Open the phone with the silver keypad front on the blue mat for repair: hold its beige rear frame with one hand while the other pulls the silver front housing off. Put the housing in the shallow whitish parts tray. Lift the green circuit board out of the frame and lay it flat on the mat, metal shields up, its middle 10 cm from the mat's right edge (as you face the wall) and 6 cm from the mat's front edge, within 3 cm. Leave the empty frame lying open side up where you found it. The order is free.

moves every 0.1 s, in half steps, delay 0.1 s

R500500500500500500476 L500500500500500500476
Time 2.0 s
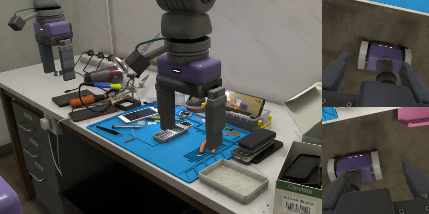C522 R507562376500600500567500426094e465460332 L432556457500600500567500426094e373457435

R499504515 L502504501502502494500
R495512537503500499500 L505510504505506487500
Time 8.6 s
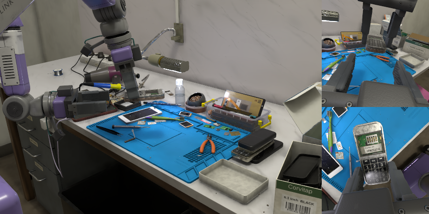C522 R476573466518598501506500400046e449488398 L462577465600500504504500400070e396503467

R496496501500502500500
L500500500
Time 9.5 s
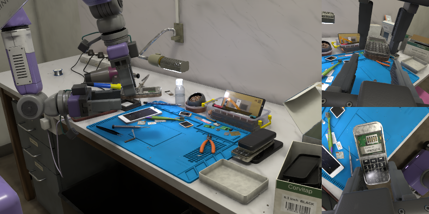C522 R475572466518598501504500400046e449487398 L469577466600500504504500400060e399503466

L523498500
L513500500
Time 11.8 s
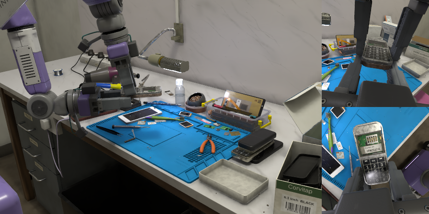C522 R475572466518598501504500400046e448487397 L475577466600499504504500400047e401504465

R500474500
R498482499 L500500500
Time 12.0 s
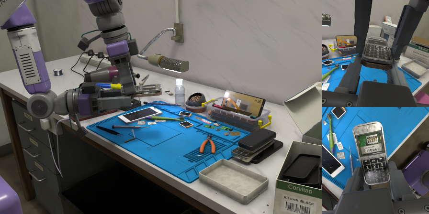C522 R475570466518598501504500400046e448486397 L475577466600500504504500400047e401504465

R500486500
R500484500
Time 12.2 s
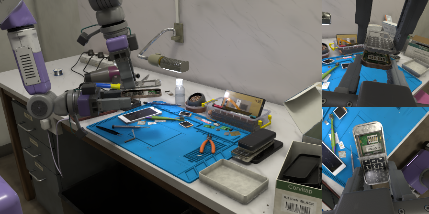C522 R475567466518598501504500400046e448485396 L475577466600500504504500400047e401504465

R500478500
R500476500
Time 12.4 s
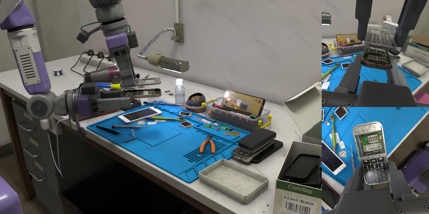C522 R475566466518598501504500400046e448485396 L475577466600500504504500400047e401504465

R500482500
hold
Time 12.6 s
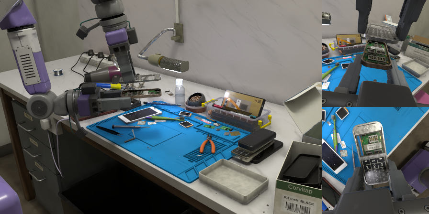C522 R475563466518598501504500400046e448484396 L475577466600500504504500400047e401504465

hold
hold
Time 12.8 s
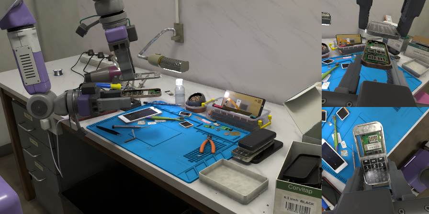C522 R475562466518598501504500400046e448484395 L475577466600500504504500400047e401504465

R513502488500508500500
R528504474500516500500
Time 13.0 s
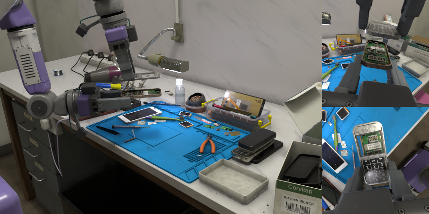C522 R475562466518598501504500400046e448484395 L475577466600500504504500400047e401504465

R545506459500524500500 L500500500
R555506448500530500500
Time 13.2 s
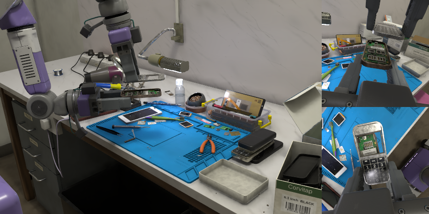C522 R479563462518598499497500400046e449483394 L475577466600500504504500400047e401504465

R564510440500536500500
R570516436500538500500
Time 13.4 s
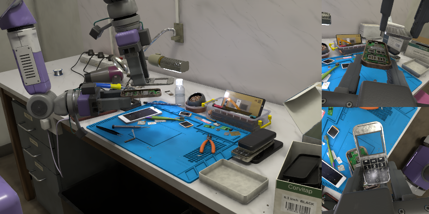C522 R485563457518598497485500401046e451481392 L475577466600500504504500400047e401504465

R573528433500538500500
R574540431500536500500
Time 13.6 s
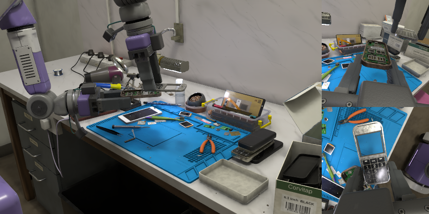C522 R493566449517598495471500404046e454480389 L475577466600500504504500400047e401504465

R571552432500534500500
R569560438500530500500
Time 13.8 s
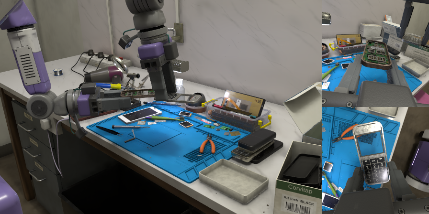C522 R500570442516598493458500409046e458480387 L475577466600500504504500400047e401504465

R564568440500528500500
R563572442500526500500
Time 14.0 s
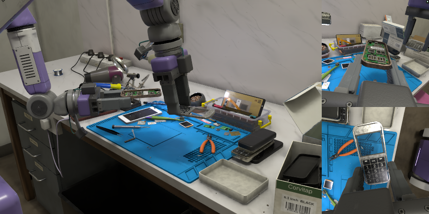C522 R508577436515598491449500414046e462483386 L475577466600500504504500400047e401504465

R563574442500524500500
R561574443500524500500
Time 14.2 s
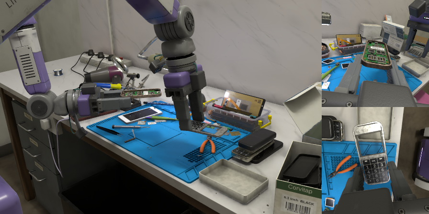C522 R516587428514598489439500421046e468489385 L475577466600500504504500400047e401504465

R555566448501522498500e543542488
R548558456501520498500
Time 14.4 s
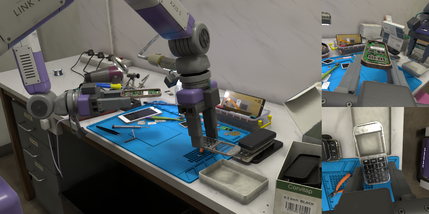C522 R521593423513598488434500425046e471491385 L475577466600500504504500400047e401504465

R538544467500516500500
R528530476500510500500
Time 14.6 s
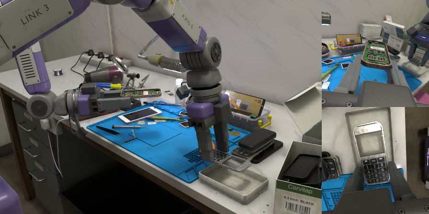C522 R526599419512598487429500430046e475496383 L475577466600500504504500400047e401504465

R513516488500506500500
hold
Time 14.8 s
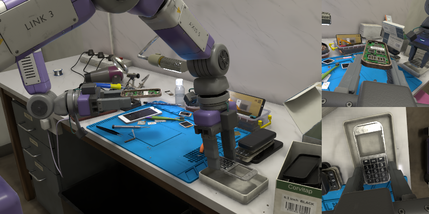C522 R528602416512598487426500433046e477499383 L475577466600500504504500400047e401504465

R500500500
hold
R500502500
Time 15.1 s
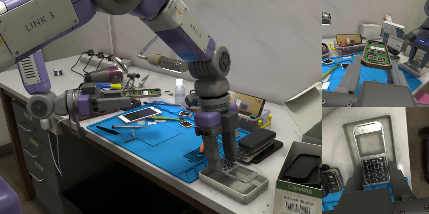C522 R528602416512598487426500433046e477499383 L475577466600500504504500400047e401504465

R500514500
R502528501
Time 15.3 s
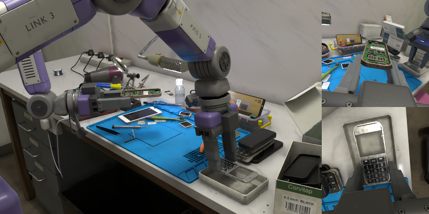C522 R528602416512598487426500433046e477499383 L475577466600500504504500400047e401504465

R502530501
R502524501
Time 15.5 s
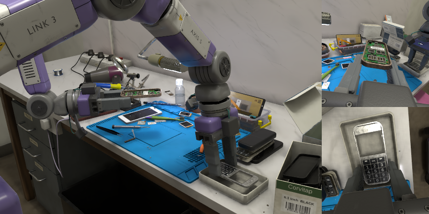C522 R528605416511598487426500433046e478501383 L475577466600500504504500400047e401504465

R500518500
R500516500500500500510
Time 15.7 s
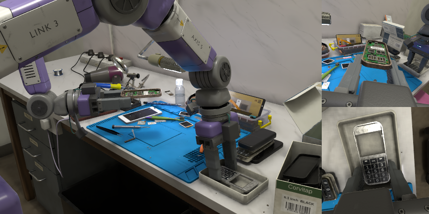C522 R529608416512598487426500433046e478503384 L475577466600500504504500400047e401504465

R500512500500500500509
hold
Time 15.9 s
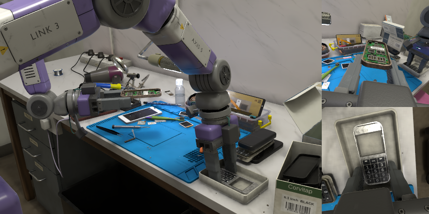C522 R528609416511598487426500433048e479505384 L475577466600500504504500400047e401504465

hold
hold
